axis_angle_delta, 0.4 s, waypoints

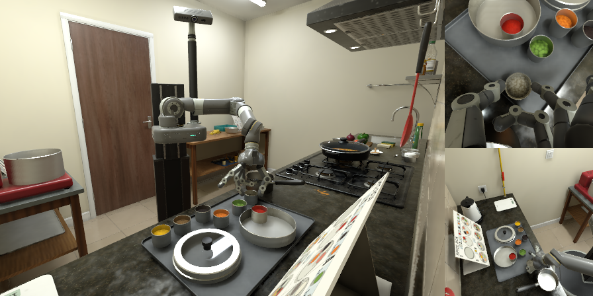R 577 231 52, 44 -23 -87, -43 -90 2, 50, tips 0 -39 176, 30 126 155, 0 35 179, -30 -25 119. Camera 1299 -174 419, -91 35 -22, 36 93 0

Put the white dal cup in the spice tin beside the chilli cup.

position: 0.0 0.1 2.7; gripper: 3.6; thumb: 0.0 0.7 -0.2; middle: 0.0 -1.2 -0.3; ring: 0.0 0.0 0.0
